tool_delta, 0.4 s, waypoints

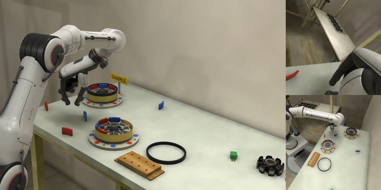R -253 600 1402, -7 100 6, -100 -7 0, 4, tips 21 49 176, 22 85 178, 9 62 103, -14 58 93, -30 56 83. Base. Camera 1544, 1 37 93, 100 -4 0

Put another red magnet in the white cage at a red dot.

R394610526496489472501t500500500i499500500m499500502r500500500l500499502 B500500500
